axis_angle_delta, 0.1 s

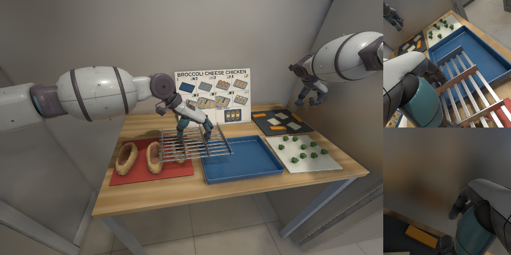R 841 -735 965, 0 -1 -100, -11 -99 1, 21, tips 24 30 133, 25 87 135, 8 54 93. L 687 -88 956, -1 1 -100, 0 100 1, 85, tips 22 -6 153, 30 -110 155, 6 -111 155. Base. Camera 232 -12 1371, 78 -11 -62, -14 -99 0

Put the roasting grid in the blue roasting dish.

right position: 0.0 0.0 0.0; gripper: 2.1; thumb: 0.0 0.0 0.0; index: 0.0 0.0 -0.1; middle: 0.0 0.0 0.0
left position: -2.1 -5.1 0.1; rotation: -0.86 -0.42 -0.30 0.3; gripper: 6.9; thumb: 0.1 -3.2 -0.2; index: 0.0 2.1 -0.1; middle: 0.0 1.1 -0.1
base: 0.0 0.0 0.0
